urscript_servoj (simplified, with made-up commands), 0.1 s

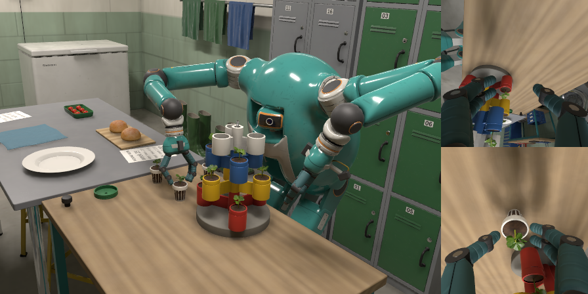R joints 89 60 -70 117 82 -71 -97, 437 -89 74, 2 24 -97, -99 12 1, 49, tips 0 -32 144, 12 33 146, -12 33 146. L joints 80 124 -69 124 -51 53 35, 379 365 201, 18 -40 -90, 91 42 0, 61, tips 0 40 146, 12 -39 147, -12 -39 147. Torso joints 408. Base. Camera 1118 1011 675, -57 -74 -35, -80 60 3
right: servoj([1.5467, 1.0516, -1.2213, 2.0480, 1.4255, -1.2444, -1.6895])
right: rq_move(157)
right: set_thumb([0.000, -0.032, 0.144])
right: set_index([0.012, 0.033, 0.146])
right: set_middle([-0.012, 0.033, 0.146])
left: servoj([1.3953, 2.1631, -1.2011, 2.1649, -0.8840, 0.9309, 0.6103])
left: rq_move(131)
left: set_thumb([0.000, 0.040, 0.146])
left: set_index([0.012, -0.039, 0.147])
left: set_middle([-0.012, -0.039, 0.147])
set_torso([0.408])
set_base([0.000, 0.000, 0.0000])

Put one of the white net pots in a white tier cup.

right: servoj([1.5217, 1.0397, -1.2348, 2.0360, 1.3905, -1.2246, -1.6933])
right: rq_move(142)
right: set_thumb([0.000, -0.037, 0.145])
right: set_index([0.012, 0.036, 0.146])
right: set_middle([-0.012, 0.036, 0.146])
left: rq_move(129)
left: set_thumb([0.000, 0.041, 0.146])
left: set_middle([-0.012, -0.040, 0.147])
set_base([0.000, 0.000, -0.0001])
